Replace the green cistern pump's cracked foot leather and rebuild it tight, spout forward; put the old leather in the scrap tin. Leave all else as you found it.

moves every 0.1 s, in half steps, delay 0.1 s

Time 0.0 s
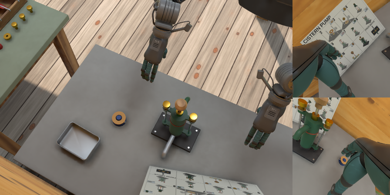C564 R504743398500600501455501411096t515488623i521606624m504606625r487607622e516750490 L585741336500600501546499589096t515512623i521394624m504394625r487393622e684718343

hold
L500494500
L500484500
L500462500
L500440500
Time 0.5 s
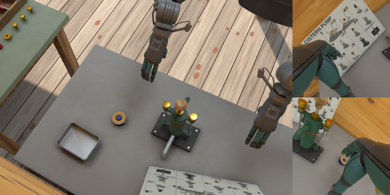C564 R504743398500600501455501411096t515488623i521606624m504606625r487607622e516750490 L585737336500600501546499589096t515512623i521394624m504394625r487393622e683717342

L500420500
L500406500e477452481
L500406500e483430477
L500412500e493416478
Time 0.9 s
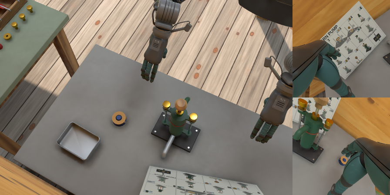C564 R504743398500600501455501411096t515488623i521606624m504606625r487607622e516750490 L585719336500600501546499589096t515512623i521394624m504394625r487393622e679707339

L500434500e498428485
L500454500e500450492
L500478500e504474496
hold
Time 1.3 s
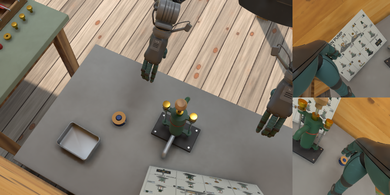C564 R504743398500600501455501411096t515488623i521606624m504606625r487607622e516750490 L585709336500600501546499589096t515512623i521394624m504394625r487393622e678696336

hold
hold
B500497501
B500489503
L499500501 B500477505
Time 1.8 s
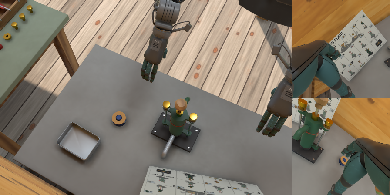C564 R504743398500600501455501411096t515488623i521606624m504606625r487607622e514750490 L585709336500600501546499589096t515512623i521394624m504394625r487393622e678696337

B500465508
B500455510
B499446512
B498439514
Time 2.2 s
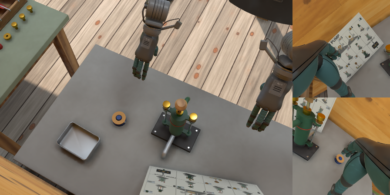C564 R491743402500600501457501410096t515488623i521606624m504606625r487607622e498750496 L574709342500600501543499590096t515512623i521394624m504394625r487393622e665696347

B498434515
B498432516
B496431516
B495432516
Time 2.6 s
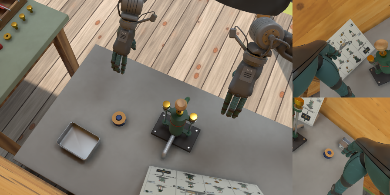C564 R469743409500600501461501408096t515488623i521606624m504606625r487607622e471750503 L555709353500600501539499592096t515512623i521394624m504394625r487393622e645696362

B495435515
B495441513
B495448512
B496457510
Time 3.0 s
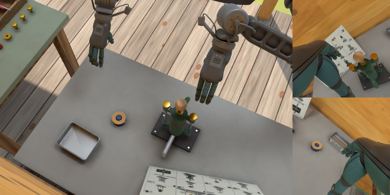C564 R448743417500600501465501406096t515488623i521606624m504606625r487607622e448750510 L536709364500600501536499593096t515512623i521394624m504394625r487393622e627696377

B496467508
B497478505
B499490502
hold
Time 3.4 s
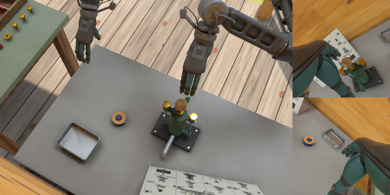C564 R438743420500600501467501405096t515488623i521606624m504606625r487607622e438750513 L527709370500600501534499594096t515512623i521394624m504394625r487393622e620696382

hold
hold
hold
hold
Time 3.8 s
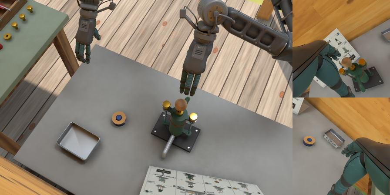C564 R439743420500600501467501406096t515488623i521606624m504606625r487607622e439750513 L528709369500600501534499594096t515512623i521394624m504394625r487393622e620696382

hold
hold
E506502
E527508
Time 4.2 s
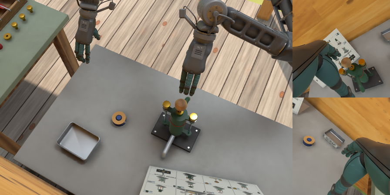C564 R439743420500600501467501406096t515488623i521606624m504606625r487607622e438750513 L528709369500600501534499594096t515512623i521394624m504394625r487393622e620696382

E558518
E587527
E600531
E591528
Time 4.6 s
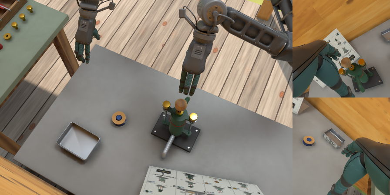C564 R439743420500600501467501406096t515488623i521606624m504606625r487607622e438750513 L527709369500600501534499594096t515512623i521394624m504394625r487393622e620696382

E562519
hold
hold
hold
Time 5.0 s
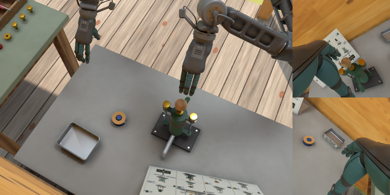C564 R439743420500600501467501406096t515488623i521606624m504606625r487607622e438750513 L527709369500600501534499594096t515512623i521394624m504394625r487393622e620696382

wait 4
Lr500501500
Li501500500m501500500r500518501
Li502500500r501548490
Lm502500500r502563461
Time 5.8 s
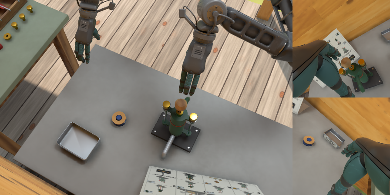C564 R439743420500600501467501406096t515488623i521606624m504606625r487607622e438750513 L527709369500600501534499594096t515512623i522394624m504394625r488403623e620696382

Li502500500r502546449
Lr502519456
hold
Lr500500492
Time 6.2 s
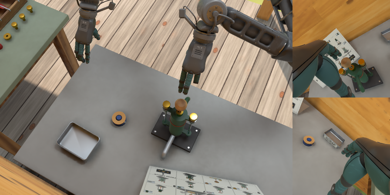C564 R439743420500600501467501406096t515488623i521606624m504606625r487607622e438750513 L527709369500600501534499594096t515512623i524395624m506394625r490460571e620696382

hold
Rr500499500 Lr500500499
Ri501500500m501500500r500482501
Ri502500500r501452490
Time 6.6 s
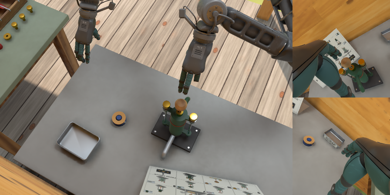C564 R439743420500600501467501406096t515488623i521606624m504606625r487603622e438750513 L527709369500600501534499594096t515512623i524395624m506394625r490460566e620696382

Rm502500500r502437461
Ri502500500r502454449
hold
Rr501498479
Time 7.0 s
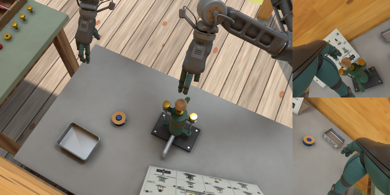C564 R439743420500600501467501406096t515488623i524605624m506606625r490540575e438750513 L527709369500600501534499594096t515512623i524395624m506394625r490460566e620696382

hold
Rt500504501i500494501m500495500r500500495 Lt500496501i500506501m500505500
R505498495497502496500t500512501i500485501m500488500r500500498 L506500497502502502500t500488501i500515501m500512500
R514496487495504493500t500511501i500486501m500488500 L515500491503504506500t500489501i500514501m500512500
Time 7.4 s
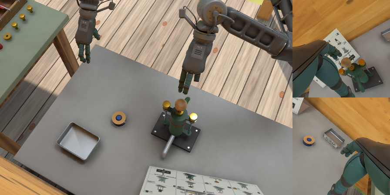C564 R439743420501600500467500406093t515492624i524598626m506601625r490540566e439750513 L528709369500600501534499594093t515508624i524402626m506399625r490460566e620696382

R530494476491506487500t500513500i500489500m500488500 L529500482509508513500t500487500i500511500m500512500
R544494463488508482500t500512500i500489500m500488500 L542500474512514518500t500488500i500511500m500512500
R555492455485510476500t500513500i500489500m500488500 L553500468514516522500t500487500i500511500m500512500
R560490450483512473500t500514500i500489500m500488500 L556500465515518524500t500486500i500511500m500512500
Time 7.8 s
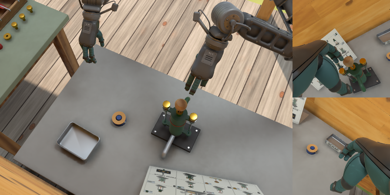C564 R447741412513599492461497408061t515508624i524583626m506586625r490540566e443754507 L535709364489599509542496591061t515492624i524417626m506415625r490460566e634700387

R561488448480514471500t500512500i500490500m500488500 L558502463517520523500t500488500i500510500m500512500
R561488448481514473500t500509500i500495500m500493500 L558504463517520525500t500491500i500505500m500505500
R561488448481512473500t500502500i500496500m500495500 L560502462517518525500t500498500i500504500m500505500
R561490448480512471500t500502500i500498500m500497500 L560502462517518525500t500498500i500502500m500503500
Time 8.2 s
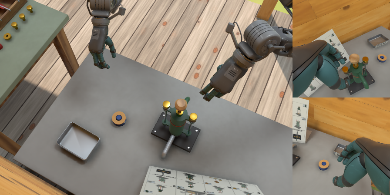C564 R461739401531592477452494413040t515520624i524574626m506575625r490540566e452759498 L546709357474594524555494583040t515480624i524426626m506424625r490460566e649703396

R561490448480514471500t500506499i500494499m500496499r500500499 L556502463517520525500t500494499i499506499m500505499r500500499
R561492448483514473500t500502500i500499500m500499500 L552506464517520525500t500498500i500501500m500502500r500501500
R563492447483512473500 L546508465517518525500t500490498i500505499m500505499r500500499
R563490447480512471500e536510487 L536510467517518525500t500502500i500498500m500499500r500500501
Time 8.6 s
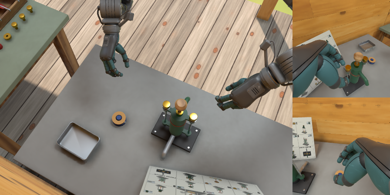C564 R474736389545581462442494419034t515522624i524571625m506572625r490540566e464763493 L557709350462584539567496574033t515476624i524430625m506429625r490460566e656706402

R564490449480514471500r500500501e523506494 L526514467517520525500i500498500e494518499
R560492450481514473500e513502493 L516520466517520525500
R563490447481514473500e508500490 L499534462521518523500
R563492447481514473500e504498487 L481548455524516520500
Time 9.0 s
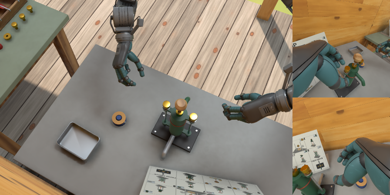C564 R488734378555564447433496425036t515521624i524572626m506573625r490540566e468764490 L560713343454570555577500564036t515478624i524428625m506427625r490460567e652711400

R558492450481512473500e501498486 L453560456524516518500
R551494458483510477500e499498484 L433566460523514516500
R539496468488508482500e497496486 L428564465521512514500
R525496479491506487500e500496490 L433556470519510513500
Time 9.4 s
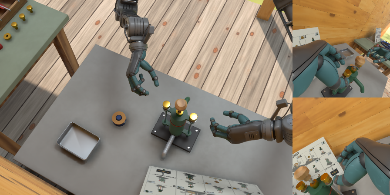C564 R499732369560548436427499431036t515521624i524572626m506573625r490540566e468763487 L549725336453553571583500556036t515479624i524428625m506427625r490460567e633717392

R512498490 L451542479514508510500
L469528488509506506500
L487512494
L495504497
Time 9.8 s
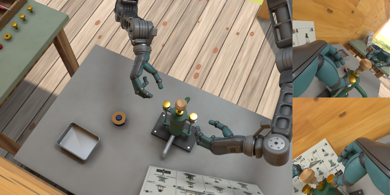C564 R501731367560545434426500432036t515521624i524572626m506573625r490540566e468763486 L541731333454545577586500552036t515479624i524428625m506427625r490460567e621718389

hold
hold
R507506497e493498497 L498506509
R517514491e489496494 L494514520
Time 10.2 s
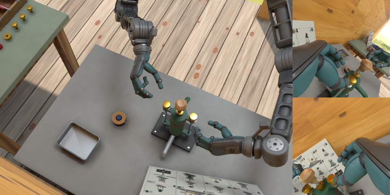C564 R501732367561545434427500432036t515521624i524572626m506573625r490540566e467763486 L541732333454545576586500552036t515479624i524428625m506427625r490460567e621719389

R527524483e490496490 L490522532
R532530478e502498487 L487526539
R532528476e499496484 L485526538
R528522476e492492481 L484522532
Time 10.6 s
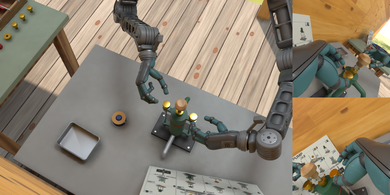C564 R507737363561545435427500432036t515521624i524572626m506573625r490540566e467762484 L538737340454545576586500552036t515479624i524428625m506427625r490460567e625724393

R521514480e495492483 L484516523
R513512483 L487512519
R508506490 L494506511
R506502497
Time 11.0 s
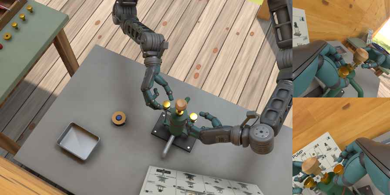C564 R511740359561545435427500432036t515521624i524572626m506573625r490540566e467761481 L536739344454545576586500552036t515479624i524428625m506427625r490460567e627726395

hold
hold
R502500502 L503500504
R505502503 L505500505
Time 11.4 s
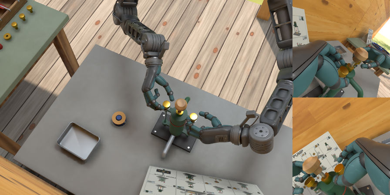C564 R511740359560545435427500432036t515521624i524572626m506573625r490540566e467761481 L536739345454545576586500552036t515479624i524428625m506427625r490460567e627726395

R507502505 L507500505
R507502505 L505500505
Lm500501500
Rm500499500 Li500501500
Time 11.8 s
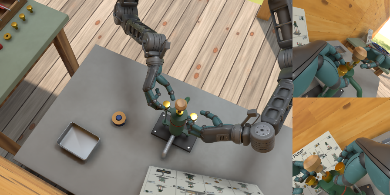C564 R512740360560545434426500432037t515521624i524573626m506574626r490540566e468761482 L537739345454545576585500552038t515479624i524427625m506426625r490460567e628727395

Rt500505500i500498500 Lt500496500i500501500m501500500
Rm500499500 Li500501500
Rt500505500 Li500501500
Rt500504500 L502500502t500497500i500501500
Rt500504500 Li500501500
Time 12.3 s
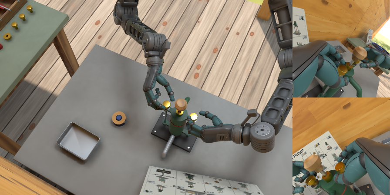C564 R512740360560545434426500432032t515526624i524573626m506574626r490540566e468761482 L537739345454545576585500552034t515475624i524426626m507425625r490460567e629727395

Rt500504500 Lt500498501i500501500m499500500
Rt500504500 Lt500498501
Rt500503500 Lt500497500
Rt500503500 Lt500495500
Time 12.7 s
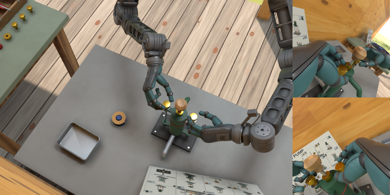C564 R512740360560545434426500432027t515531624i524573626m506574626r490540566e468761482 L537739345454545576586500552032t516473625i524426626m506424625r490460567e629727395

Rt500504500
Lt499496500
Rt499504500 Lt499496500
Rt500506498i499494499m500495499r500500499 Lt500496500
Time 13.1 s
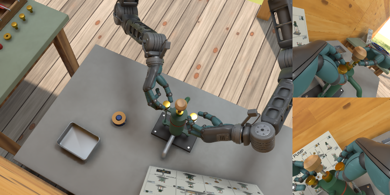C564 R512740360560545434426500432024t515534625i524573626m506574626r490540566e468761482 L537739345454545576586500552028t515468625i524426626m506424625r490460567e629727395

Rt502522491i498485497m500487496r500500497 Lt500496500
Rt505535481i497478493m500479492 Lt500496500
Rt506539478i497476492m499478491r500500497 Lt500496500
Rt506539478i497476492m499477491r500500497 Lt500496500
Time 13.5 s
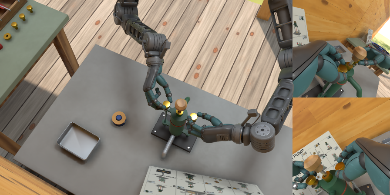C564 R512740360560545434427500432020t515537624i524570625m506573625r490540564e468761482 L537739345454545576586500552023t515464625i524426626m506424625r490460567e629727395

Ri497482494m499476490 Lt501488495i499508498m500507498r500500498
Rt507538478r500500497 Lt503475488i498515497m500514496r500500497
Rr500500497 Lt505464479i497521494m500521493
R498504500502498500500 L500502500500496500500t506462477i498518495m500522492r500500497
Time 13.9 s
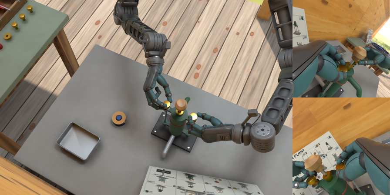C564 R512740360560545434427499432016t514538623i524565624m505573625r490540560e468761482 L537739345454545576586500552017t515460624i524431625m506425625r490460564e629727396

R498504498502484500500r500501497 L500502502500484500500r500500497
R495504497502468500500 L503502506500470500500t506462477i497518494m499522492
R493504497502460500500 L503500506500462500500r500500497
R495504497502460500500t507538477r500501499 L503500506500458500500t506464478m498524491
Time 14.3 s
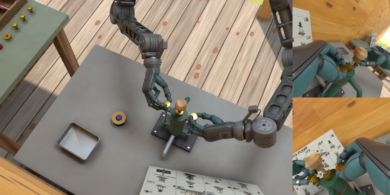C564 R512740360569545443437499422016t515537624i524565624m505572624r490541557e457758480 L537739346444545569578501563016t514458623i525431625m507425625r490460561e637729401

R497504496502458500500 L501502504500458498500i497519493m499525490r500499497
R497504496502458500500m501479493r500501499 L500502502500458498500
R499504496504458497500 L500502502500458500500
R499504496504458497500 L502502502500456502500t508464478r500499498e556476528
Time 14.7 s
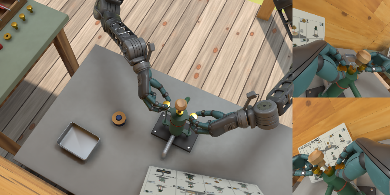C564 R511740360581546464461498408016t516537624i524565624m505572624r490542556e442748476 L537739347427546551557500582016t514459623i525432625m507425625r490459558e649728408

R499504494504458499500 L500502502500456500500
R499502494504458499500t505537478m500477492r500501500 L500502502500458500500
R501502494502460500500 L500502502500460500500i497517494m499522491r500499499
R501502494502462500500 L499502504500464500500e512510520
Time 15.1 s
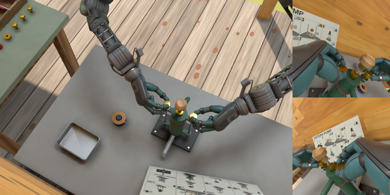C564 R510740360588545489488499401016t515538623i524565624m506573625r490543556e435738470 L537739348415546528531500595016t515461623i525433625m507427625r490458556e658722412

R501504494502462500500 L499502504500464500500e492552534
R501504494502462500500 L498502502502462502500
R503502495502470500500 L500502500502470502500
L501500496500484500500
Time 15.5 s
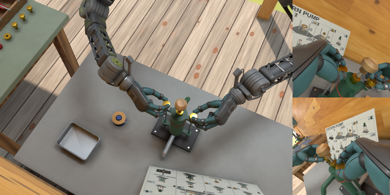C564 R510740359588545512514499401016t515538623i524565624m506573625r490543556e439736462 L536739348411545506506500600016t515461623i524433625m507427625r490457556e656733419

hold
hold
R502500498500500500500 L502500498500500500500
Lt507461477
hold
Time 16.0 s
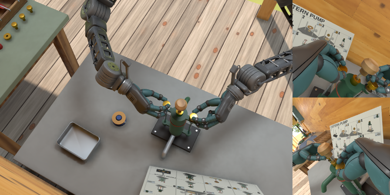C564 R509740359588545515517499401016t515538623i524565625m506573625r490543556e439736461 L536739348411545502503501600016t515460623i524432625m507427625r490457556e656734420

hold
hold
R502500498500500500500 L502500498500500500500
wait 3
Rt503524489i498490497m500485495 Lt504475489i498511497m499513496
Rt500504499i500498500m500497500 Lt501496499i500502500m500502500
Rt500498500i500502500m500501500 Lt500502500i500498500m500498500
R502500500t500497500i500504500m500504500 Lt500503500i500496500m500496500
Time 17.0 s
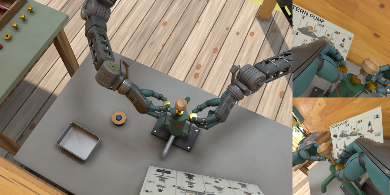C564 R509740359588545514517498401018t515536624i525565625m505574625r490543556e439736461 L536739348411545502503501600019t515462624i525433625m507426625r490457556e656734420

Rt500490500i500510500m500508500r500499501 L500500500t500511500i500491500m500492500r500501502
Rt500484500i499512501m501509500r500498505 Lt500517500i499489500r500501505
Rt500486500i499512501m501504500r500499505 Li499490500m500499500r500501505
Rt500493500i499505500m501497500r500499505 Lt500508500i499498500m500505500r500501505
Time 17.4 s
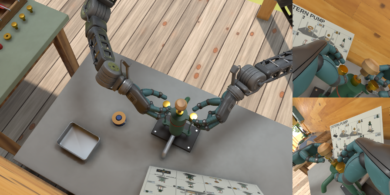C564 R510740359588545515517499401042t515522624i524577625m506582625r490542560e439736461 L536739348411545502503501600042t515477624i524421625m507419625r490458560e656734420

R500500498i500497500m500492500r500499505 L499500496i500505500m500508500r500501505
R505500493502502502500i500494500m500492500r500499504 L500500488500500498500i500507500r500501505
R507500493503504507500r500499504 L499498484500502492500
R505498495503510514500 L500496490497506484500
